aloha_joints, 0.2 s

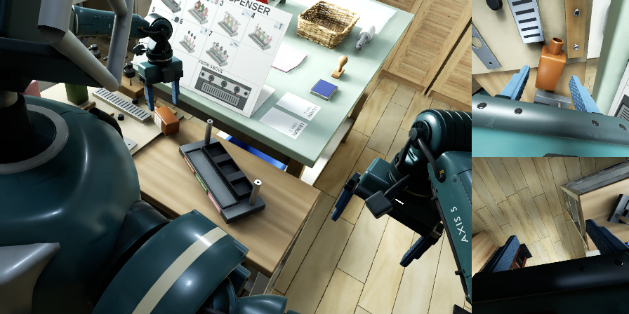R joints 110 76 -88 117 -75 107 -136, 358 -341 1079, 0 0 -100, 1 100 0, 110. L joints 84 45 -94 69 -79 79 95, 547 290 882, -6 -20 -98, 96 -29 0, 66. Torso joints 388. Base. Camera -88 -310 1536, 64 34 -69, 59 -79 16
[1.462, 0.787, -1.646, 1.201, -1.373, 1.376, 1.657, 0.60, 1.922, 1.329, -1.535, 2.050, -1.310, 1.861, -2.371, 1.00, 0.388, 0.000, 0.000, 0.000]

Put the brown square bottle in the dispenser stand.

[1.435, 0.778, -1.650, 1.191, -1.380, 1.349, 1.652, 0.50, 1.922, 1.329, -1.535, 2.050, -1.310, 1.861, -2.371, 1.00, 0.388, 0.000, 0.000, 0.000]
